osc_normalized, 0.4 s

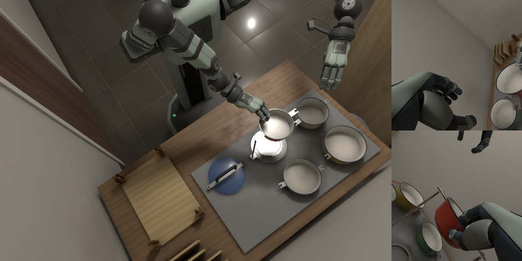R 509 48 205, 48 19 -86, 76 40 51, 0, tips 15 42 102, 17 51 105, 5 56 103, -10 53 102. L 561 213 350, 29 -29 -91, -64 65 -41, 40, tips 13 -13 104, 18 -65 105, 3 -66 105, -10 -66 102. Base. Camera 802 -250 1031, -41 8 -91, 48 87 -14

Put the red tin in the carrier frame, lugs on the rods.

[0.000, -0.004, -0.094, 0.000, 0.000, 0.000, 1.00, 0.000, 0.000, 0.000, 0.000, 0.000, 0.000, 0.000, 0.000, 0.000, 0.000, 0.000, 0.000, -0.002, 0.000, -0.001, 0.000, 0.000, 0.000, 0.00, 0.000, 0.000, 0.000, 0.000, 0.000, 0.000, 0.000, 0.000, 0.000, 0.000, 0.000, 0.000, 0.000, 0.000, 0.000]
